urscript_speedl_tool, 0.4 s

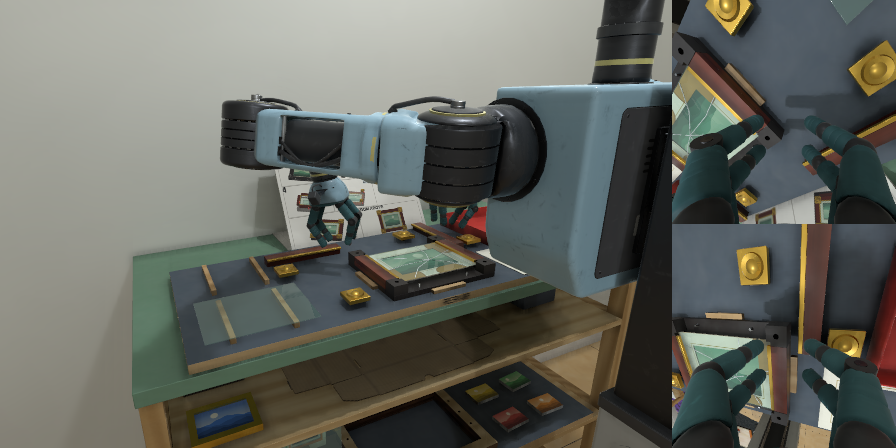R 270 318 1001, -24 96 -10, 88 26 39, 41, tips 18 -28 131, 19 28 132, -19 28 131, -19 -28 131. L -3 319 892, 18 98 -3, -93 18 32, 41, tips 18 29 131, 19 -29 131, -19 -28 131, -19 28 131. Base. Camera 416, -1 31 95, 100 2 0

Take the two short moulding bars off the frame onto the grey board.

speedl(in_tool([-0.128, -0.034, 0.021, 0.00, 0.00, 0.00]), a=5) # right
rq_move(163) # right
set_thumb([0.000, 0.000, 0.000]) # right
set_index([0.000, 0.000, 0.000]) # right
set_middle([0.000, 0.000, 0.000]) # right
set_ring([0.000, 0.000, 0.000]) # right
speedl(in_tool([0.075, -0.140, 0.034, 0.08, -0.25, -1.29]), a=5) # left
rq_move(161) # left
set_thumb([0.000, 0.000, 0.000]) # left
set_index([0.000, 0.000, 0.000]) # left
set_middle([0.000, 0.000, 0.000]) # left
set_ring([0.000, 0.000, 0.000]) # left
set_base([0.000, 0.000, 0.000])
